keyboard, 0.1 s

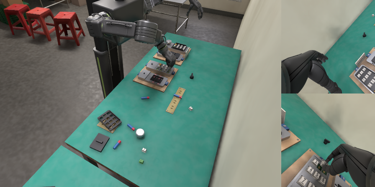R 200 696 935, 2 100 -1, 89 -2 -46, 1, tips 13 30 104, 13 49 105, 6 38 53, -9 35 47, -18 35 43. L 384 499 1268, 0 100 0, -79 0 62, 81, tips 13 10 103, 18 -89 104, 3 -90 105, -11 -90 102, -24 -88 86. Base. Camera 763, 0 72 70, 100 0 0

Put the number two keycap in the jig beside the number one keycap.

R> x1
